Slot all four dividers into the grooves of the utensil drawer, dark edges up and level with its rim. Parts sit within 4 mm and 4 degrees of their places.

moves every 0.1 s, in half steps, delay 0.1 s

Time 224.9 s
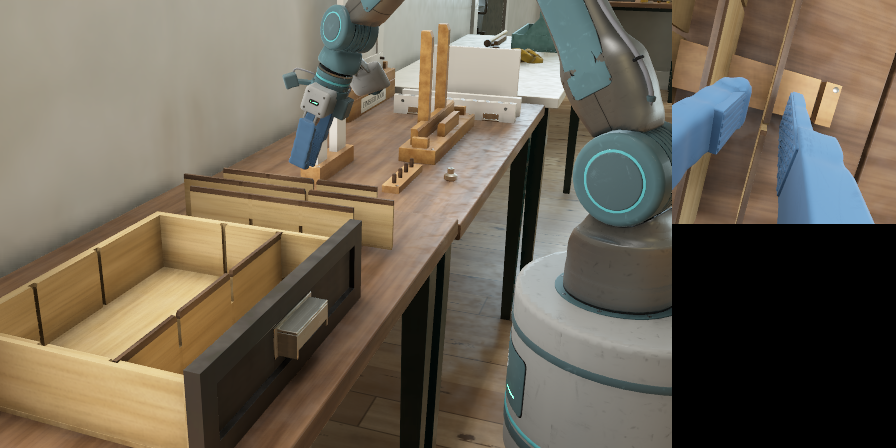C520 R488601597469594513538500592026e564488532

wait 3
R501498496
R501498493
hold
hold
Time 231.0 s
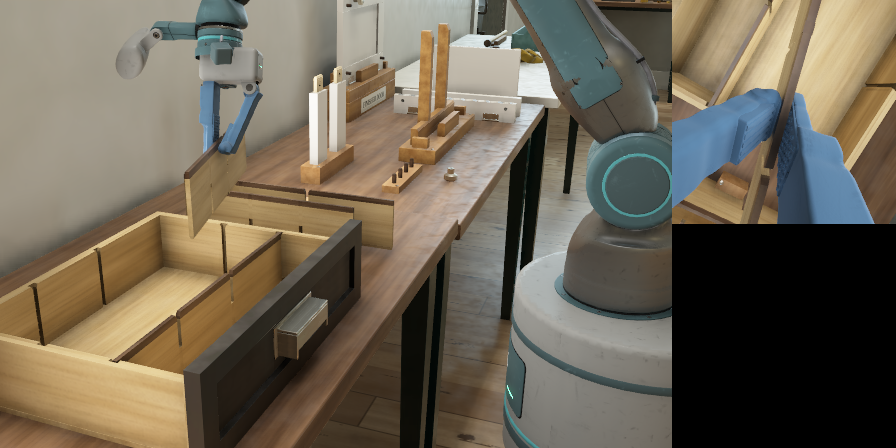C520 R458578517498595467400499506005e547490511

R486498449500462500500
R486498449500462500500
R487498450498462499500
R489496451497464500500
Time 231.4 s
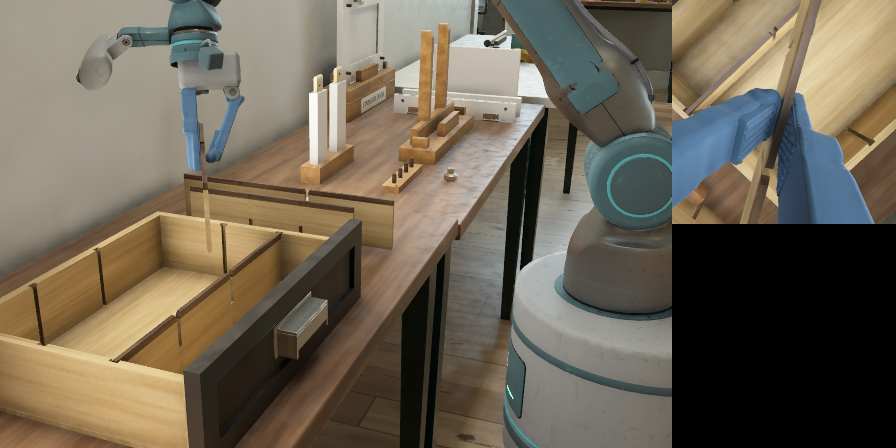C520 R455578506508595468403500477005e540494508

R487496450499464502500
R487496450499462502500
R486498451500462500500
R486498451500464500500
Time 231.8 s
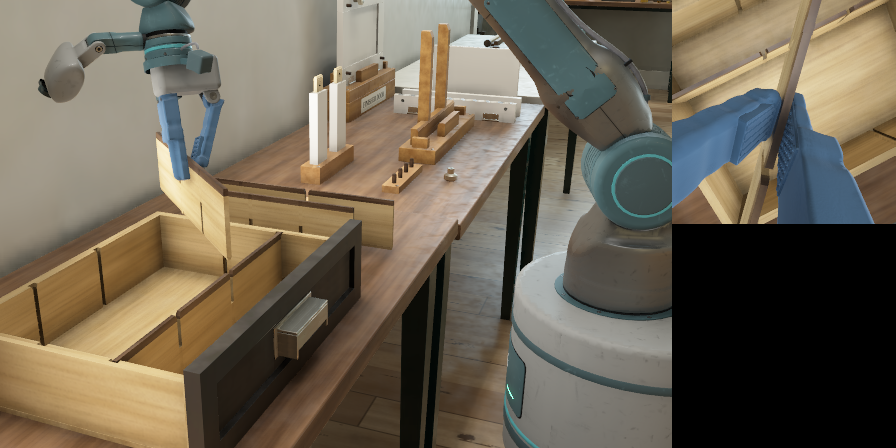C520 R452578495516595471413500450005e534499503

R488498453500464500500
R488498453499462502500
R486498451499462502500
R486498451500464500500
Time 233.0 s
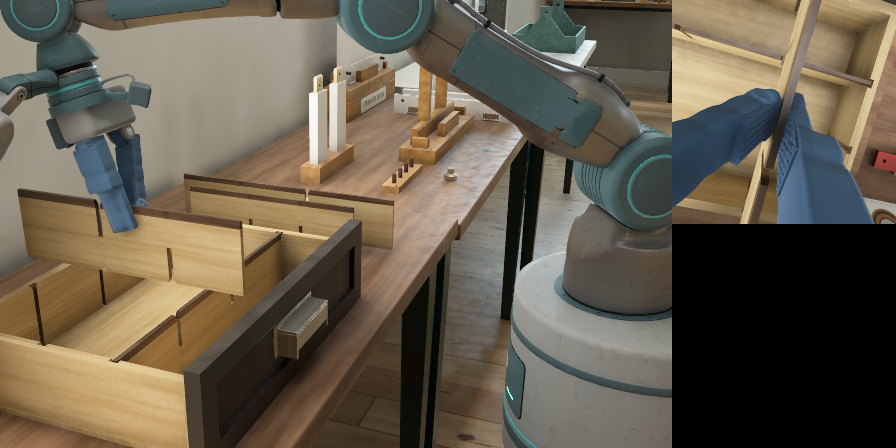C520 R441583462530595487461500408005e516521483

R504500501499500502500
R503496503
hold
R503498503
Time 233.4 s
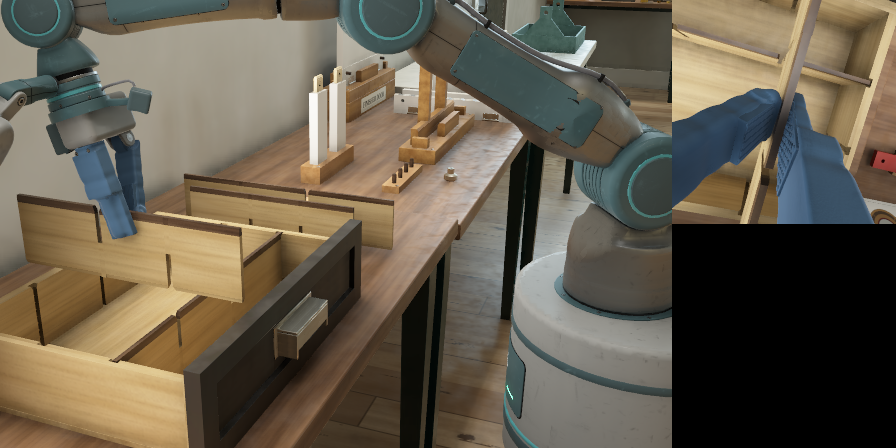C520 R441583462529595487461499408005e516520483

R503506503
R505516504500498500500
R503526505
R503530505
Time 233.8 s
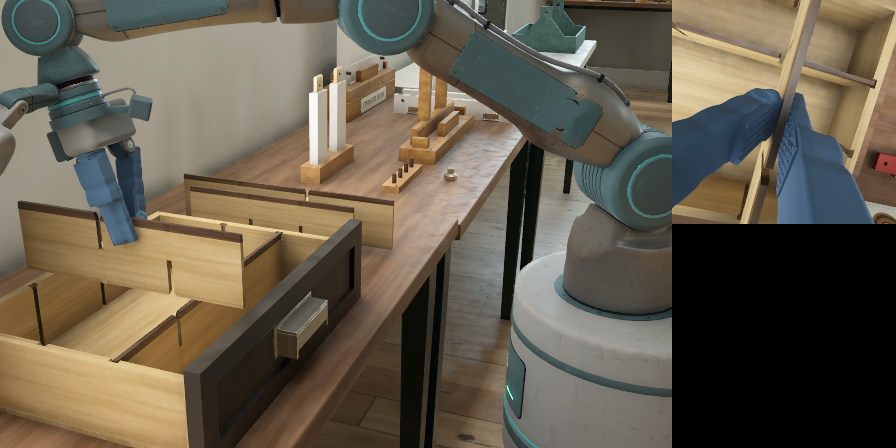C520 R441587463530595487462499408005e516521483

R505528504
R503524503
R503528503
R503534503
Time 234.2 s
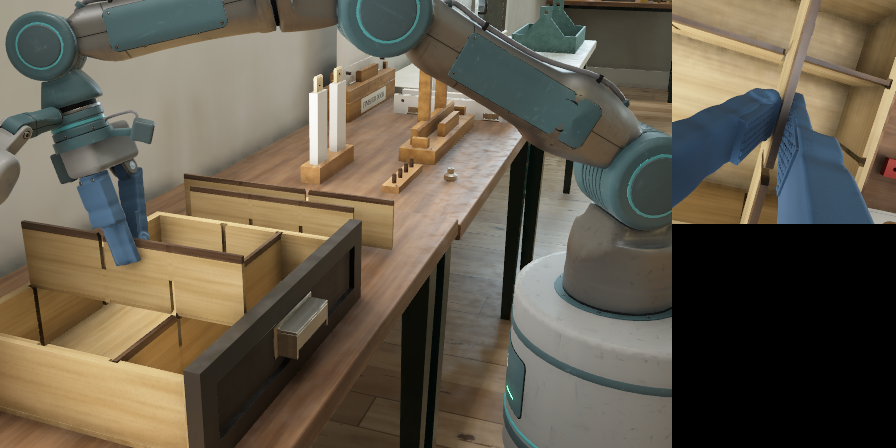C520 R441594463530595487462499408005e515521484

R504542501
R504548501
R504550501
R503548503
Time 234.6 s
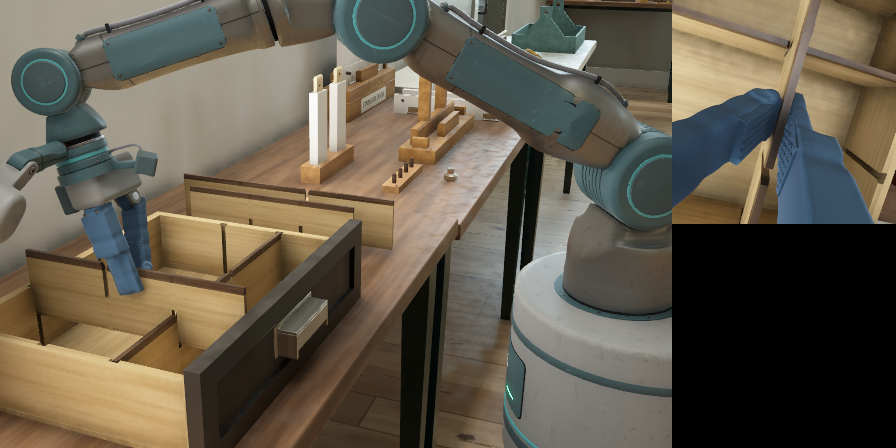C520 R441604463530595487462499408005e514523483

R503546503
R503542503
R503528503
R503512503
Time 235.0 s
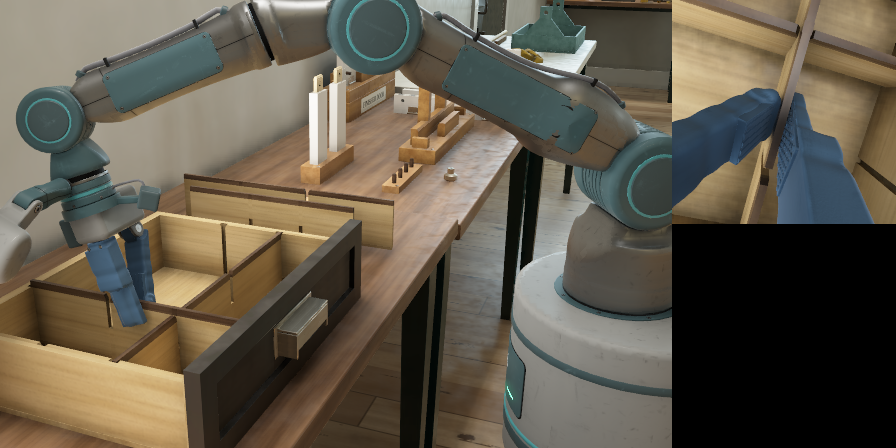C520 R441614463530595487462499407005e512526483

R503500503
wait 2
R503498503500500500520
hold
R503496500
R501496498
hold
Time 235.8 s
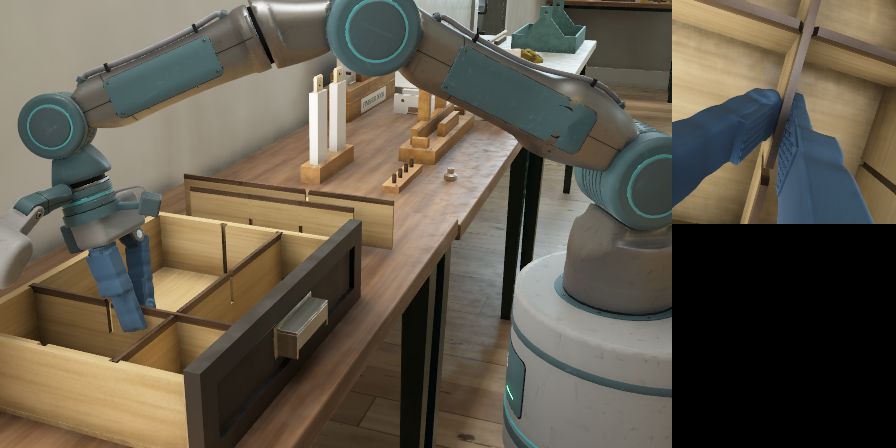C520 R441614463530595487462499407005e512527483

R501496498
hold
hold
hold
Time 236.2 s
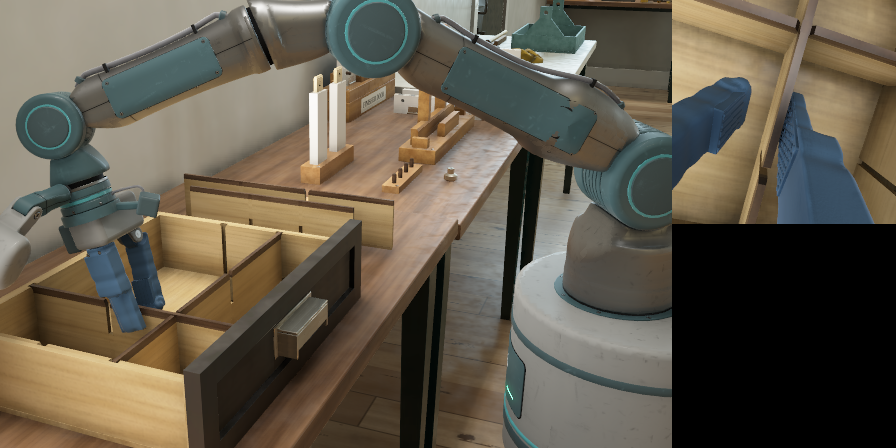C520 R441614462530595487462499407026e512527483

hold
hold
hold
R505498504
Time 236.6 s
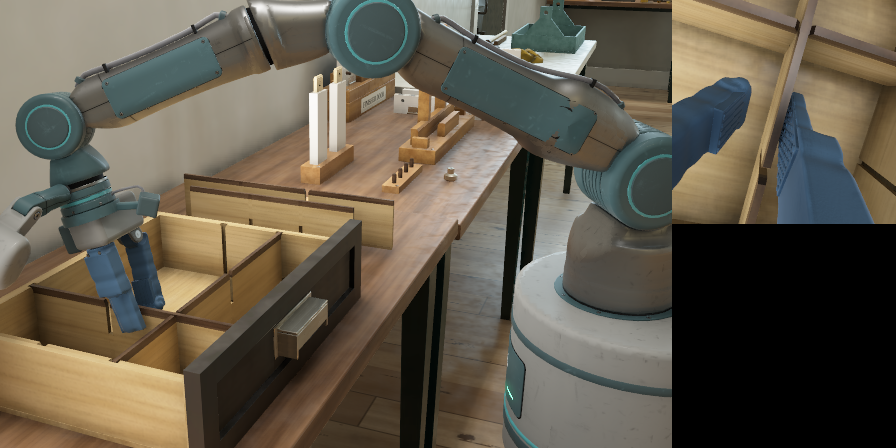C520 R441614462530595487462499407026e512527483

R506498505
hold
hold
R502480501
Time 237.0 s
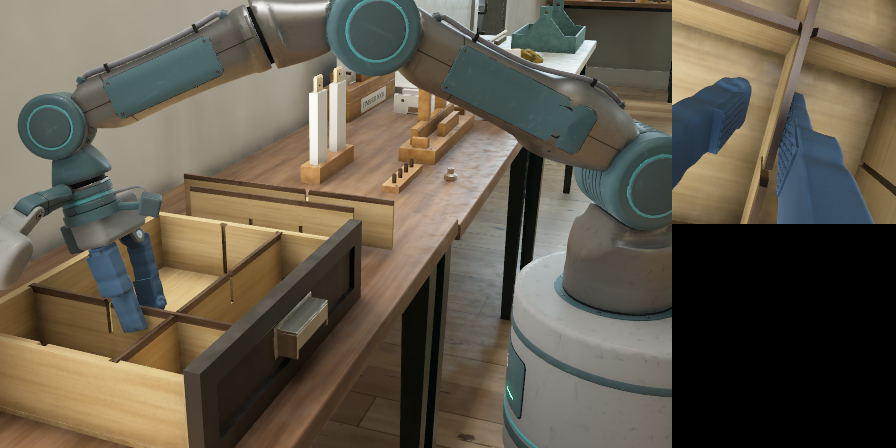C520 R441614463530595487462499407026e512526483

R502462504
R503434508
R509416518502500501500
R521414547503500505500
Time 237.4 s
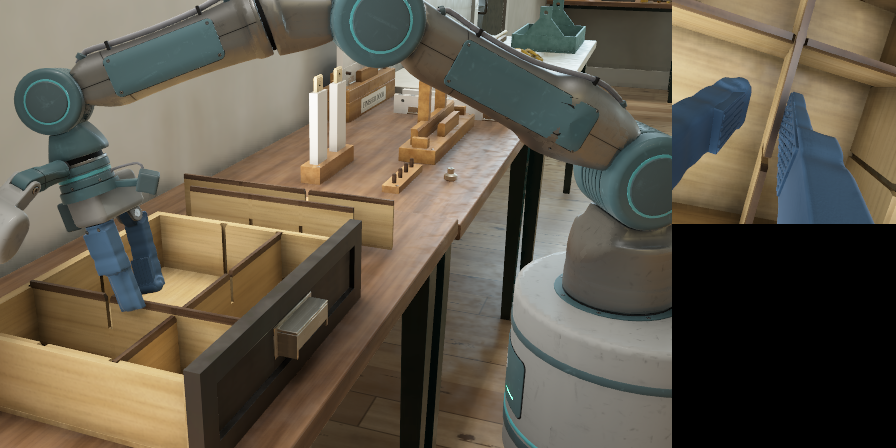C520 R441602463529595487462499407026e515522484

R533428578503500508500
R542448602507500511500
R539472599507500514500
R538488598508500515500
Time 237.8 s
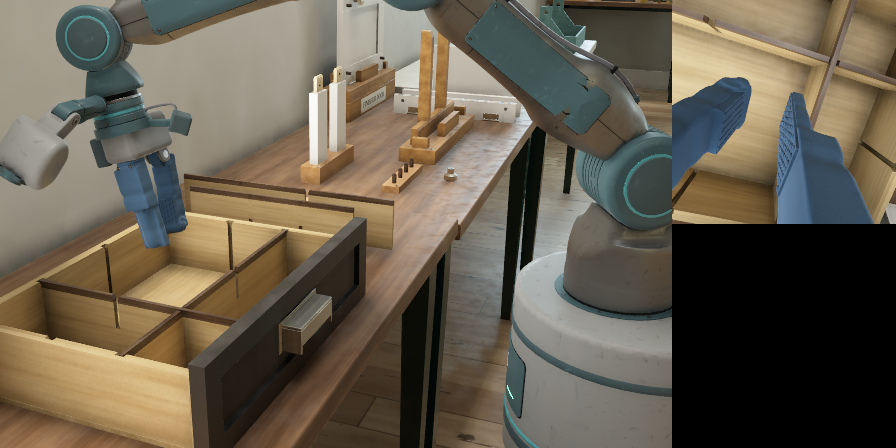C520 R448592482521597490462498407026e527505492

R539494602509500518500
R542496602509500518500
R542496602508500515500
R539498602508502515500
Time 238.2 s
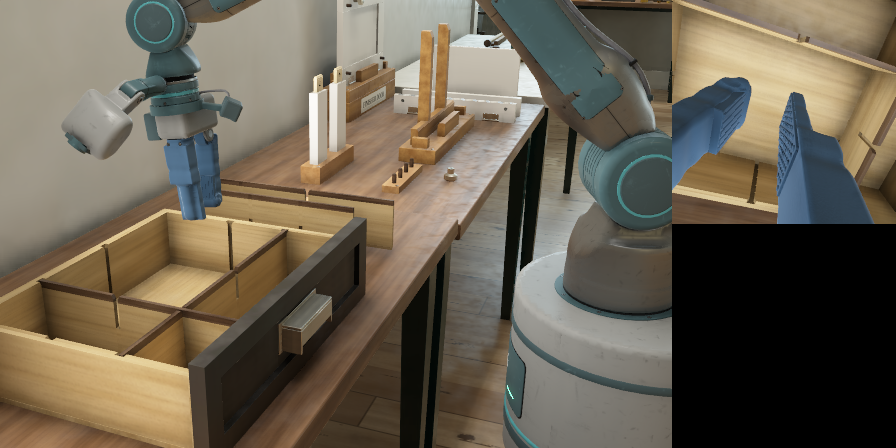C520 R457591504509600495462499407026e540494500

R539498602509502518500
R541496600509500518500
R541496600510500516500
R539498599508500515500
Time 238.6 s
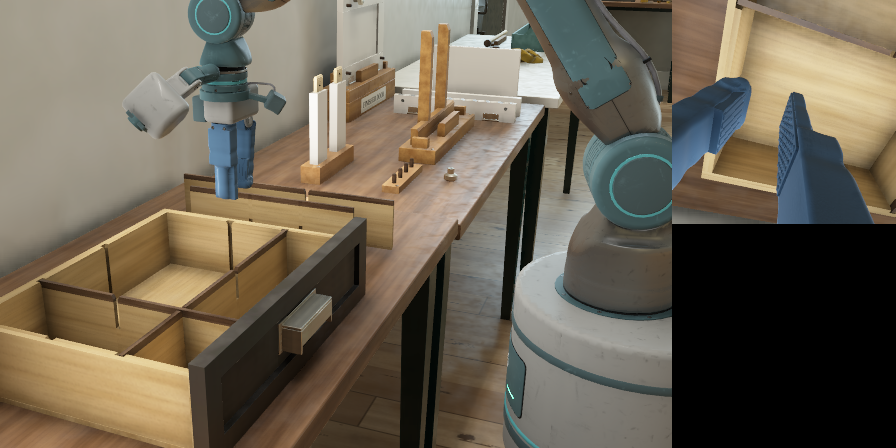C520 R465591526496600501462499408026e551487506

R539498599508500515500
R541496600509502518500
R541496600509502518500
R541498600510500516500
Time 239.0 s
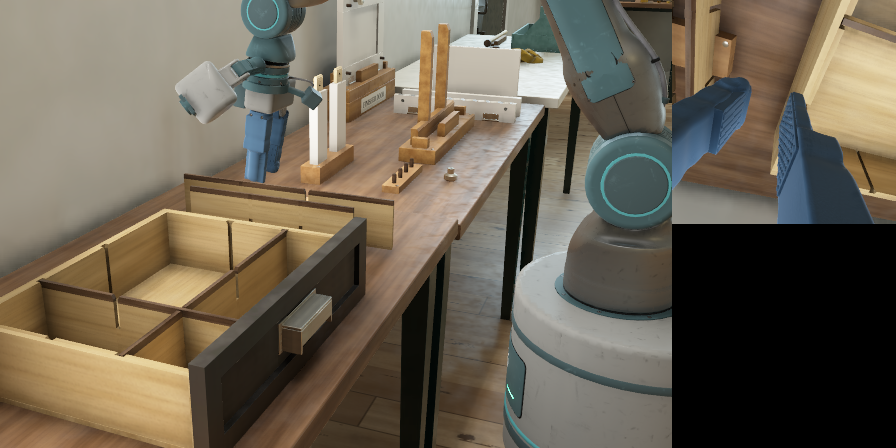C520 R473591548483598506461499408026e561483512

R538500601508500515500
R536506599508502515500
R533514597508502515500
R524528583507500511500
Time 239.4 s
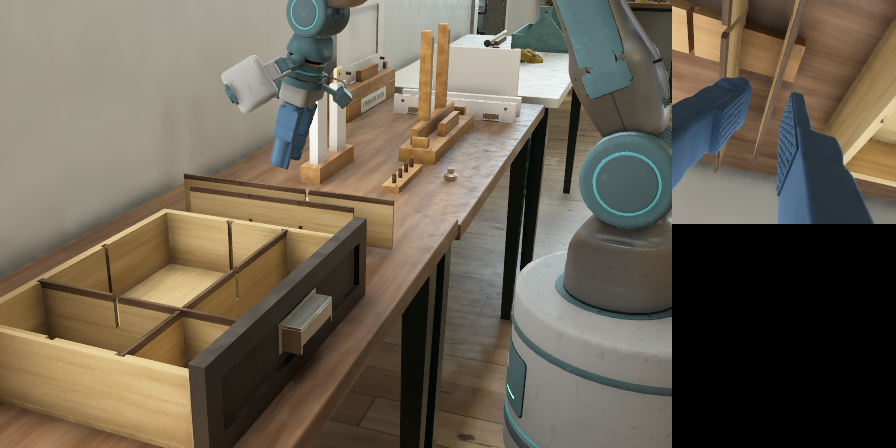C520 R481593570472595511461499408026e566482518

R512536566
R502536538
R498524514
R500510500
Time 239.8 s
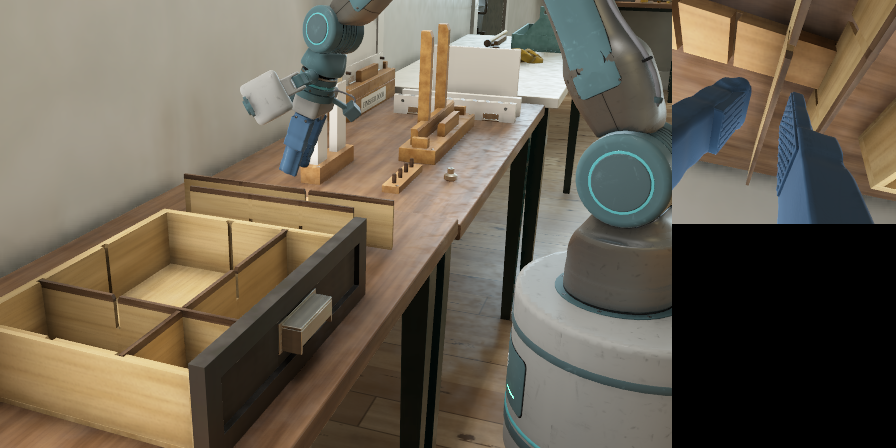C520 R482600579470595512462499408026e563485524

R501502498
hold
hold
hold
hold
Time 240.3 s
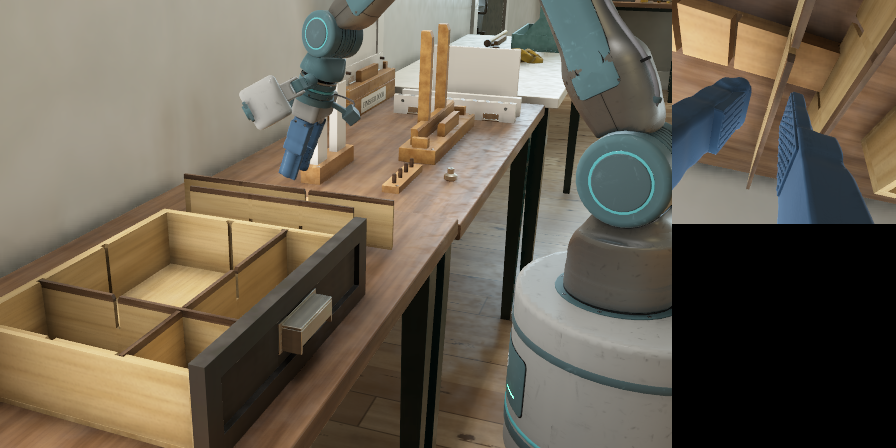C520 R481601580470595512462500408026e562485525

R501496496
R501496493
hold
hold
hold
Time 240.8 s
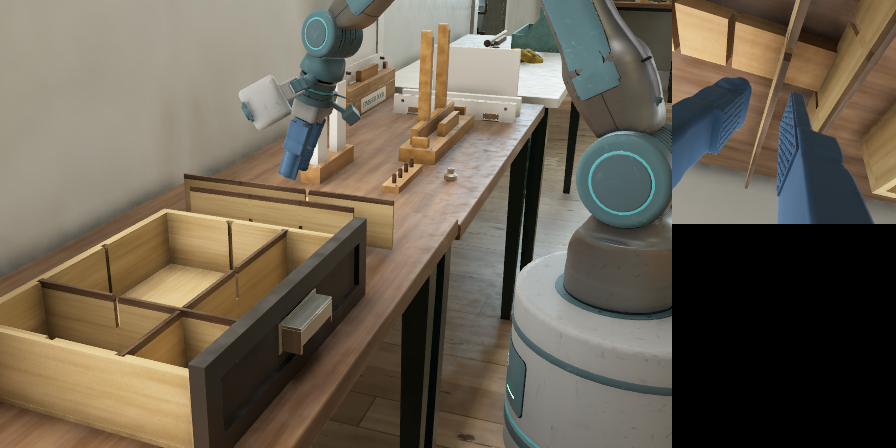C520 R481601579470595512462500408026e562485524

R497508500
R493522502502500501500
R488536505
R485542505
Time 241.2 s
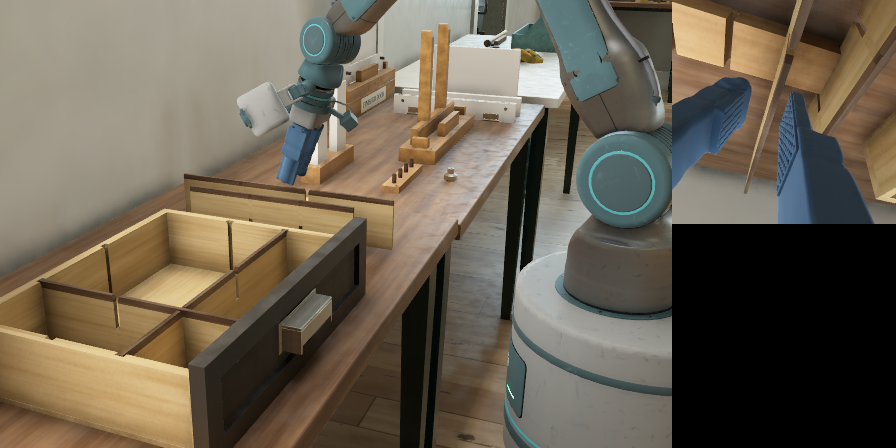C520 R480606580470594513462500408026e559487526

R488538505
R493530505
R499518504
R499512504
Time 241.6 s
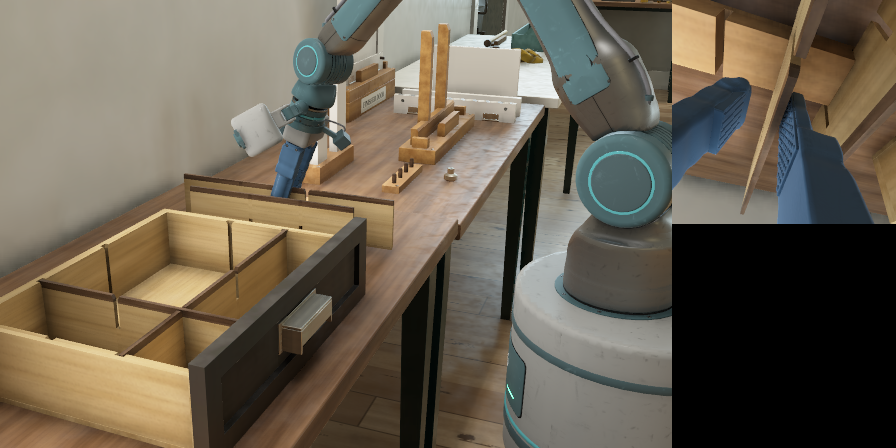C520 R477613581470594513462500408026e555491530

R499504502
hold
hold
R503498497502500501474
hold
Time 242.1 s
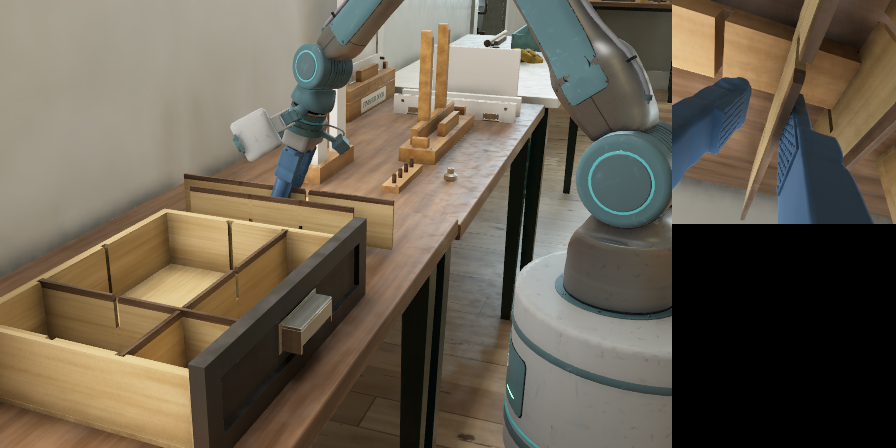C520 R477614582469594513462500408026e554491530

R501496498
hold
hold
hold
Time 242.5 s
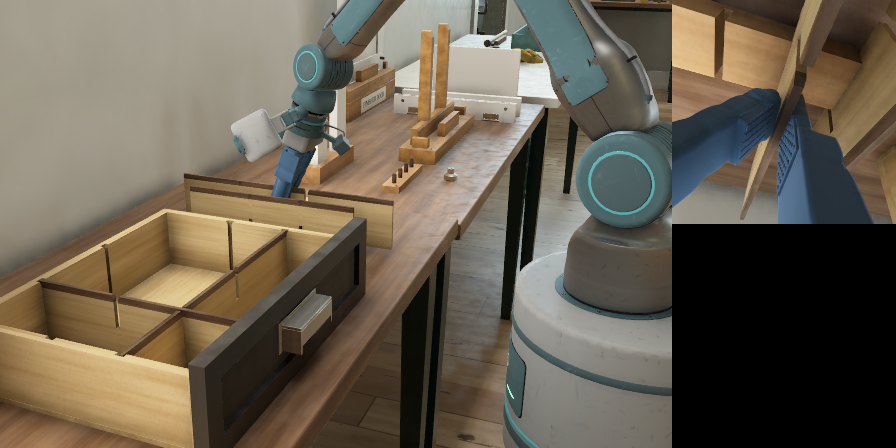C520 R477614582469594513462500408005e554491530

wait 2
R501486498
R501472498
R503448497
R503426497
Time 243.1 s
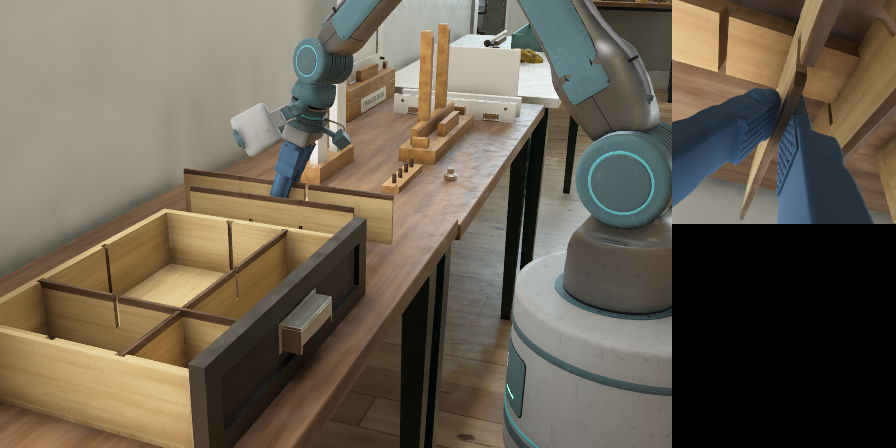C520 R477609582469594513461500408005e557489528

R498404493
R495394485
R486400464501492498500
R478414442501482498500
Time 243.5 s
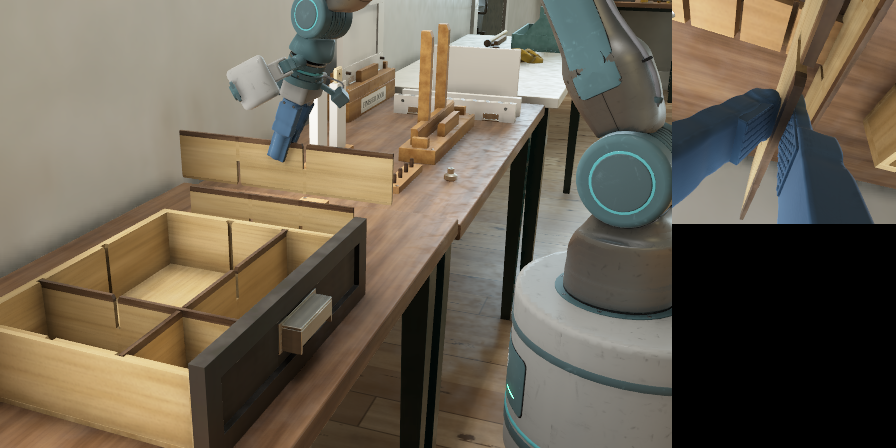C520 R476588578469594513464501407005e564484521

R472436431500474500500
R472458429497466500500
R473476427497462500500
R473484427500462500500
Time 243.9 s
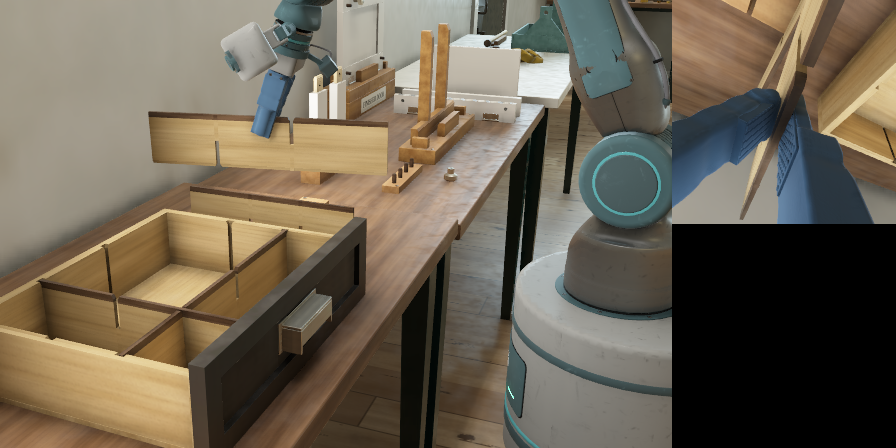C520 R470579563468595505486501401005e566481516

R473490424500462500500
R473494424497462500500
R471496426497462500500
R473496424500462500500
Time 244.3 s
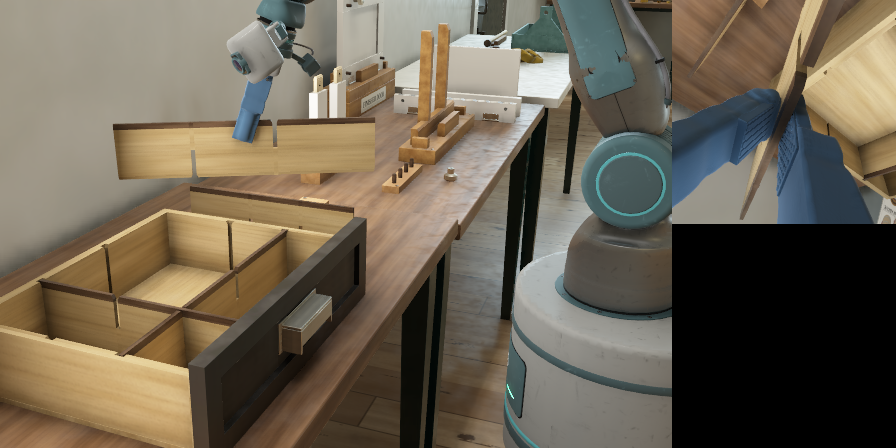C520 R463578548468595495515500401005e564482513

R473498424500462500500
R474498425500462500500
R473498427499462502500
R474496425497462500500
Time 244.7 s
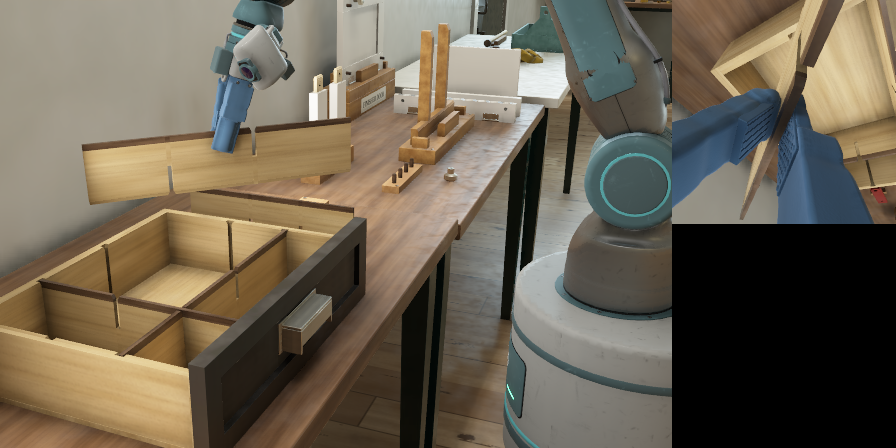C520 R457578532471595487543501410005e560483510

R474496425498462499500
R474496425500462500500
R474498425500462500500
R476498427500464500500
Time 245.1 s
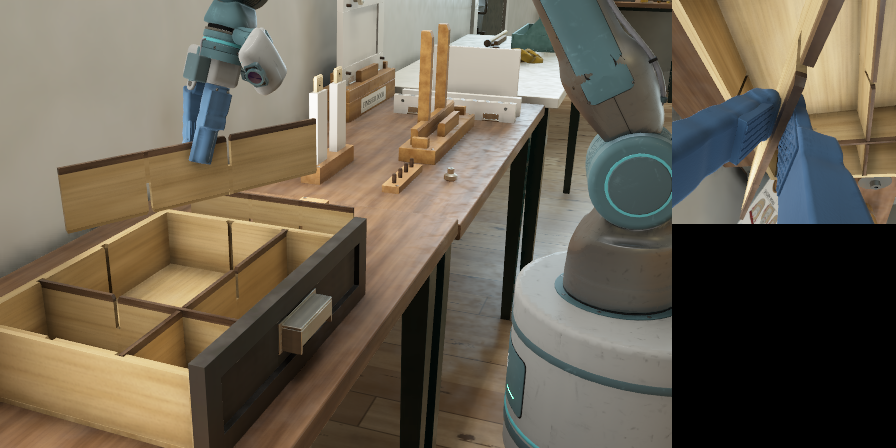C520 R451578515476595479567501426005e553486507

R476498427499464502500
R476498427499462502500
R473504427500462500500
R473510427500464500500
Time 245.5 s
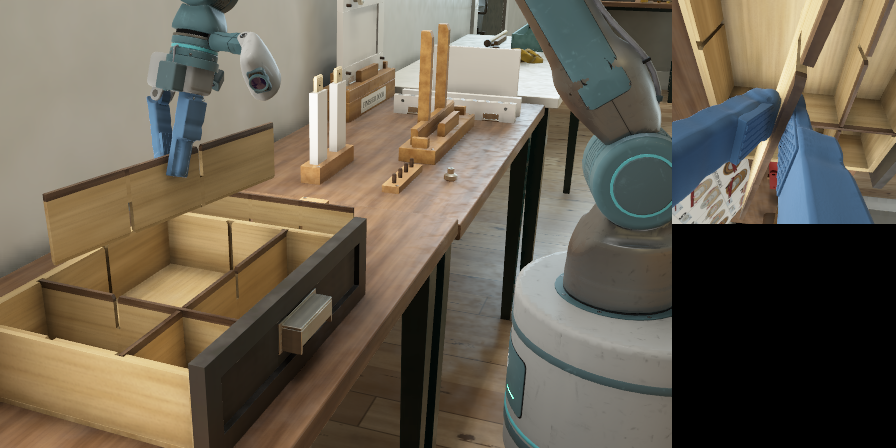C520 R445578500483595474585501448005e546490503

R474518428500472500500
R478526434499482502500
R487528457
R496522483
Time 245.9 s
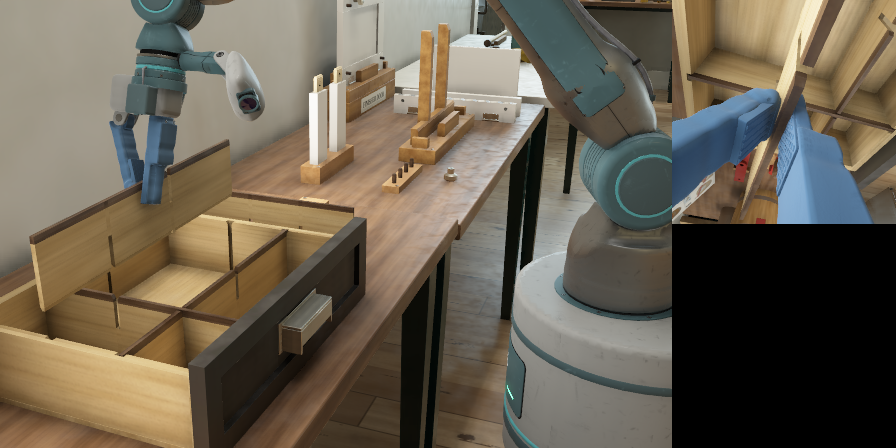C520 R440584486488595472592500461005e539494499

R501510496
hold
R502496501500500500500
hold
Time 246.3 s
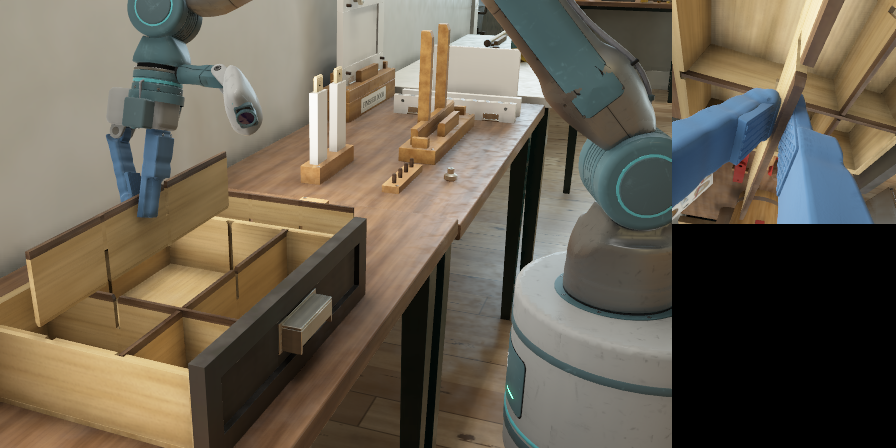C520 R440586486487595471592501461005e538495499

R503498503
R505502507
R508506512497500500500
R508512515497498500500
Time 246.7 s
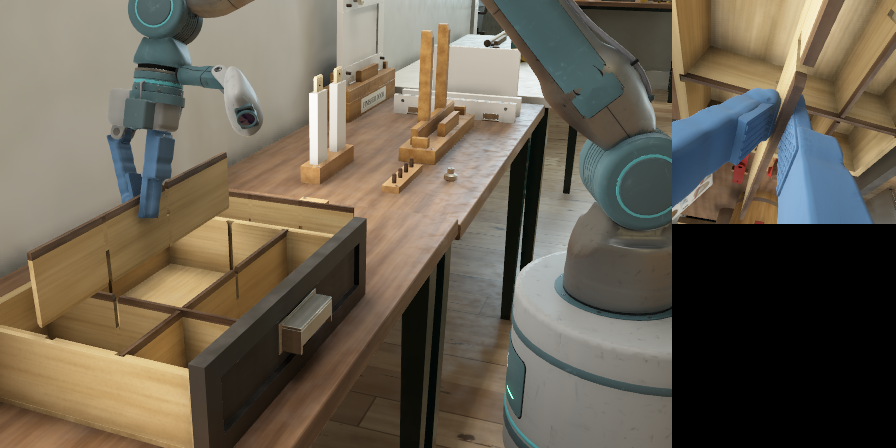C520 R440587487487595470592500461005e538495500

R507516514497498500500
R503518508
R503520503
R503524500
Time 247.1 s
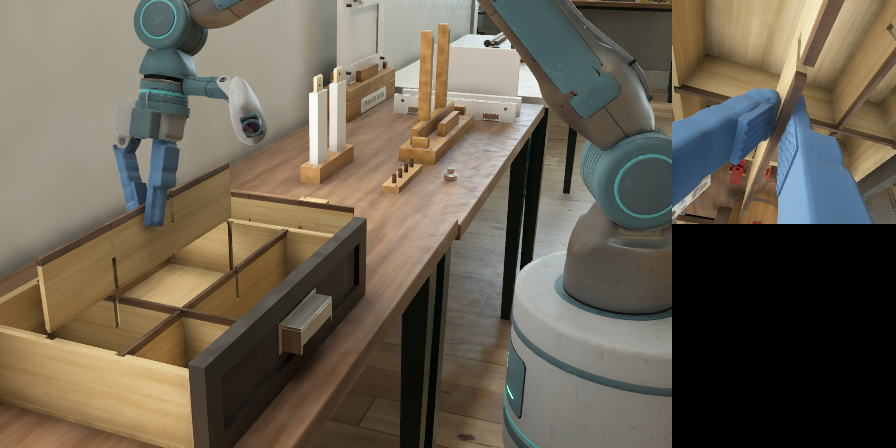C520 R441592489488594469592500462005e537496501

R503530500
R503540500
R504548501
R503552503
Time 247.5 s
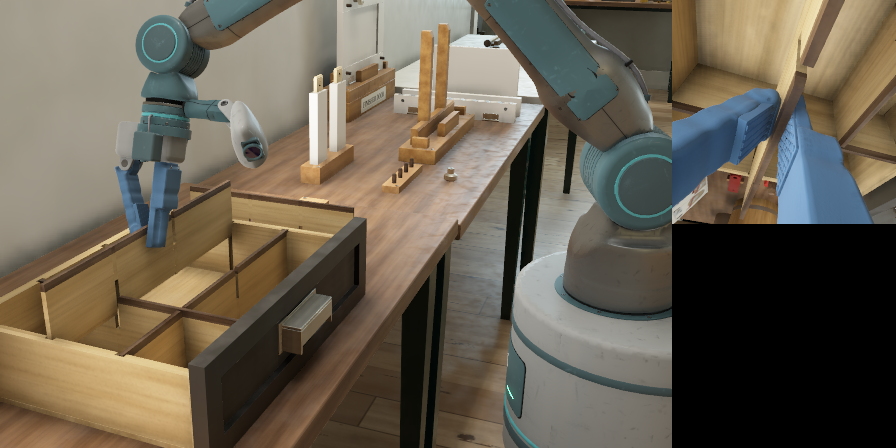C520 R441601489488594469592500462005e534498501

R502552501
R503550500
R503546500
R503530500
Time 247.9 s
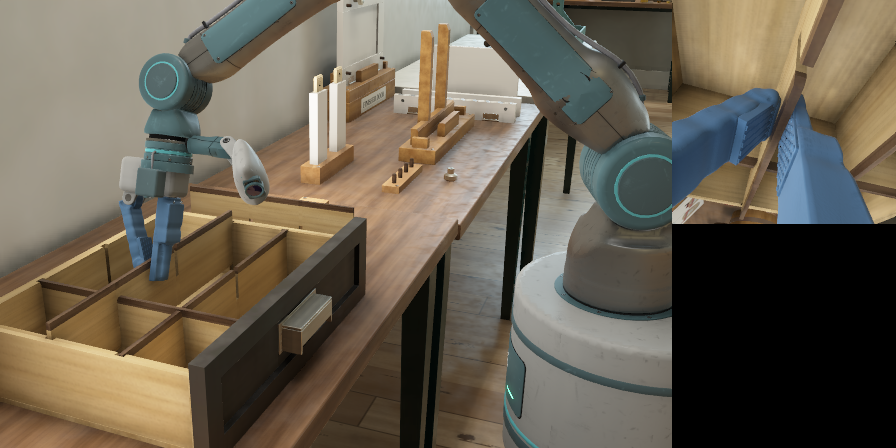C520 R441612489488594469592500462005e530502501

R504514501
hold
R502498501
hold
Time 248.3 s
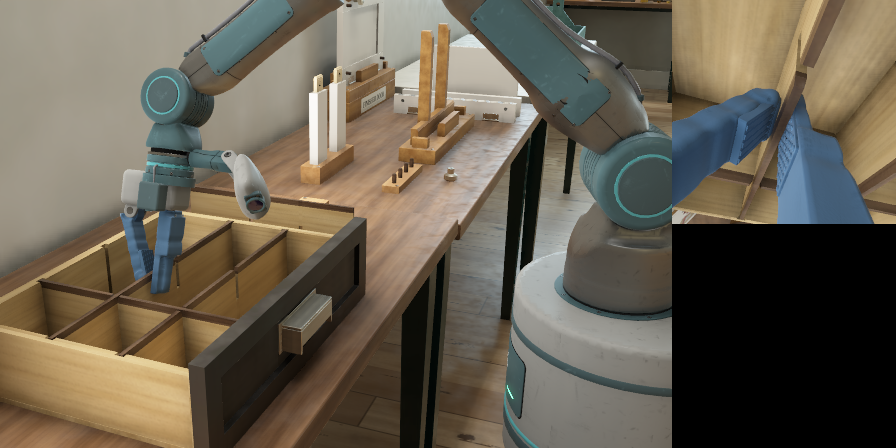C520 R441614489487594469592500462005e529503501

hold
R503498500500500500520
hold
R506496500
R506496500
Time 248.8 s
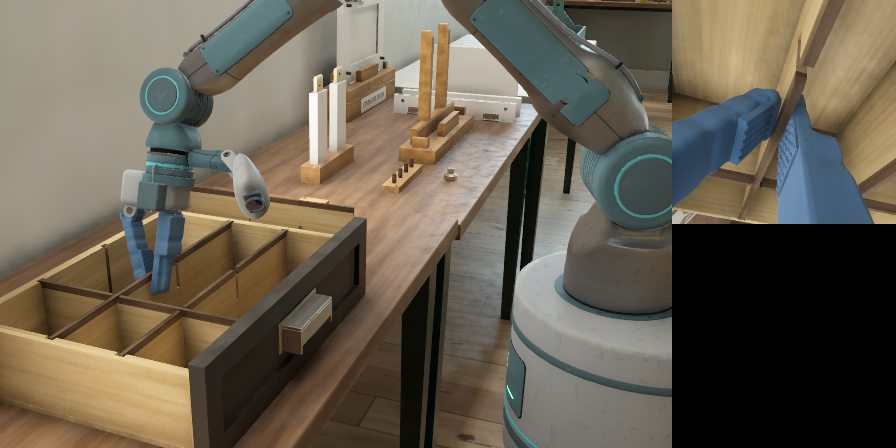C520 R441614489488594469592499462018e529503501

hold
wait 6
R503498503
hold
hold
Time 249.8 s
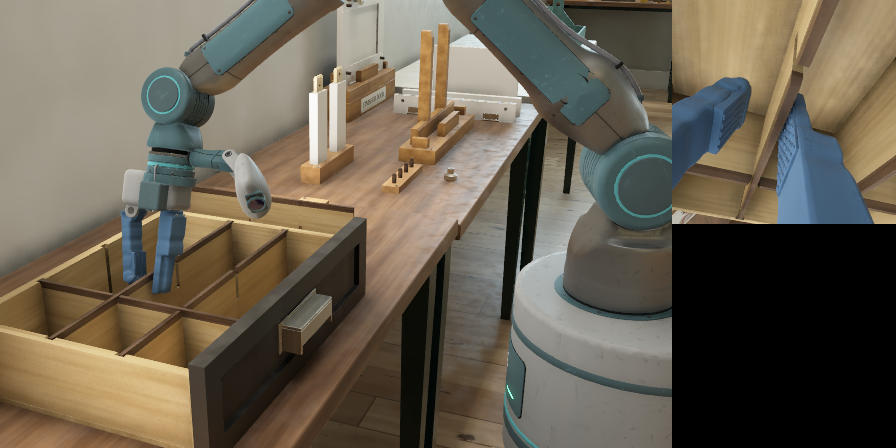C520 R442614489488594469592499462026e529503501

hold
R503480500
R503460500
R505430507500502500500
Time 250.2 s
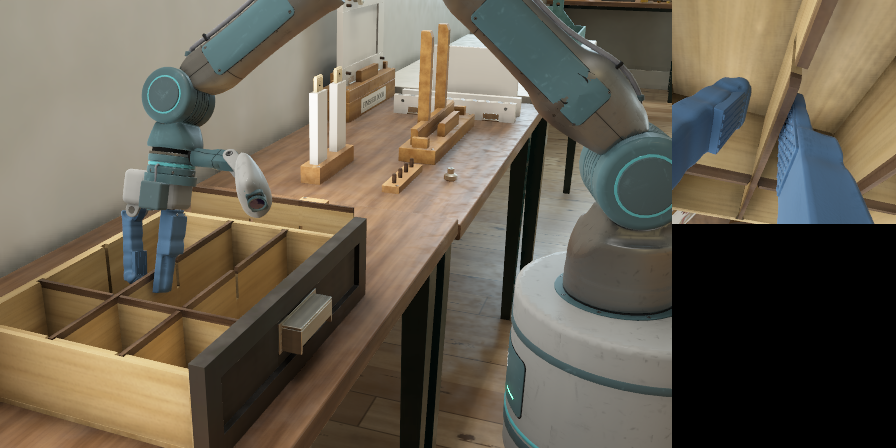C520 R442612489488594469592499461026e531501501

R510412519500506500500
R519418537500518500500
R527440552500530500500
R530464560500538500500
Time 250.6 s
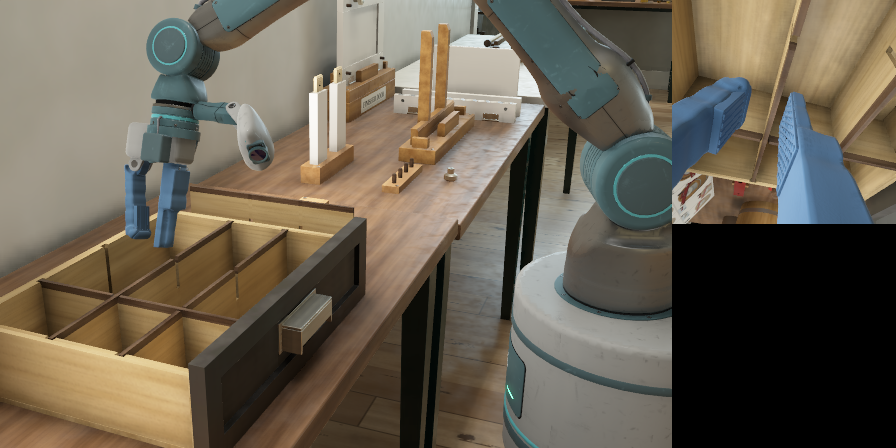C520 R444596494485594470588499453026e541493503

R530476560500538500500
R530486560501538498500
R532490561503540500500
R532494561502540501500
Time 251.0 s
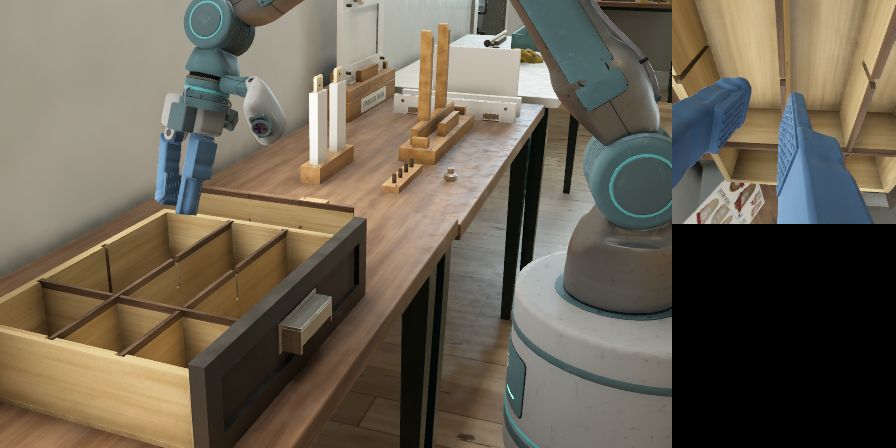C520 R450592508477594476571499429026e550488506

R532496561500538500500
R532498561501538498500
R532496561501540498500
R532496561503540500500
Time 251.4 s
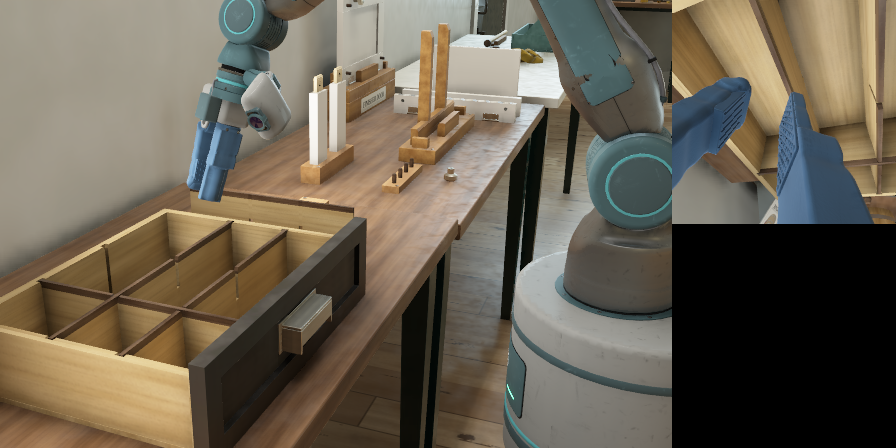C520 R457591521471594484547500412026e556484508

R533498560502538501500
R533498560500538500500
R532498561501540498500
R532498561501540498500
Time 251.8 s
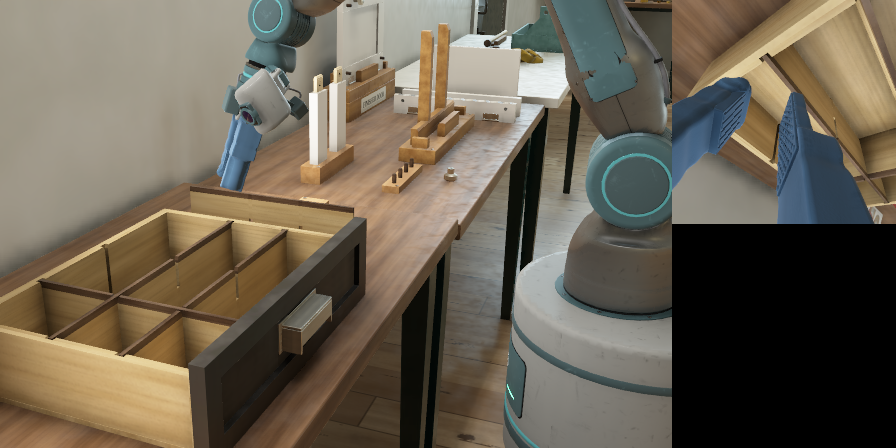C520 R464591534468594493519499402026e562482510

R532498561503538500500
R532500561503538500500
R532502561503540500500
R530508560500540500500
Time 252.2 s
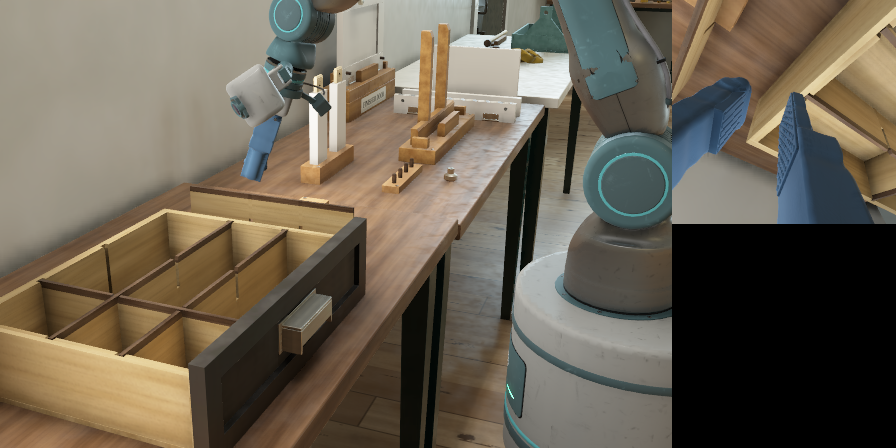C520 R470592548467594503490500401026e565481512

R529514562500538500500
R523526562501532498500
R517534557503522500500
R509534539503512500500
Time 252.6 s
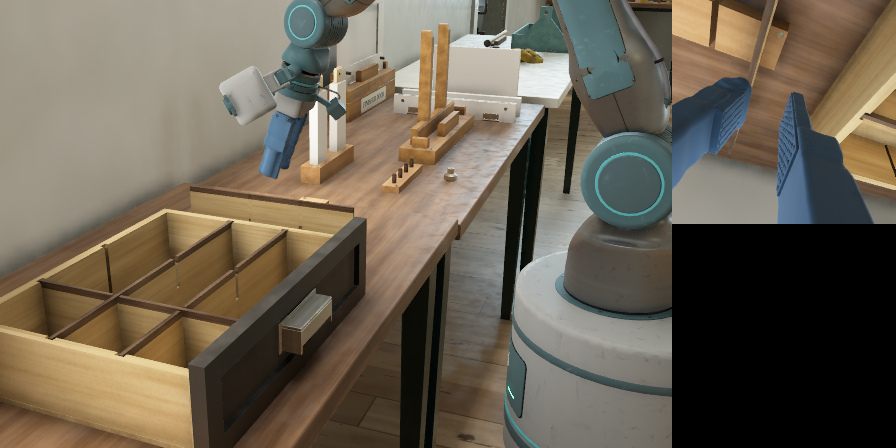C520 R475596562470595511464500407026e563483517

R501524517
R499512504
hold
hold
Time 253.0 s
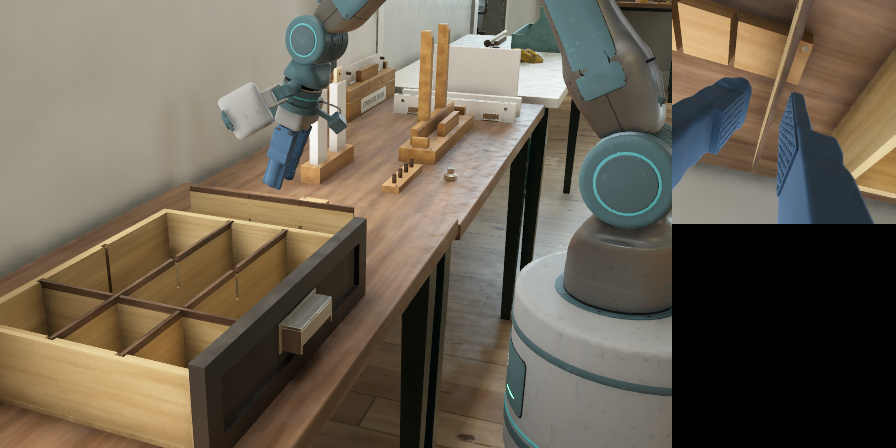C520 R475601566470595513461500408026e561484519

hold
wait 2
R501496496
hold
hold
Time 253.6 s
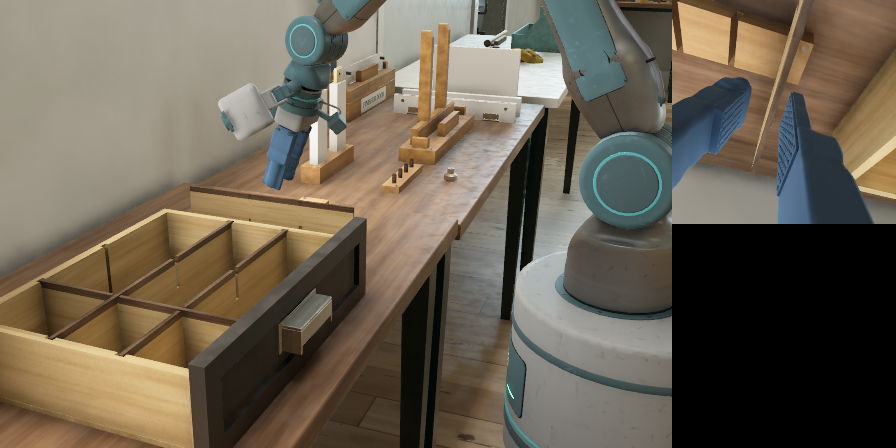C520 R475601565470595513461501408026e561484518

hold
R498508499
R494522500
R490536502
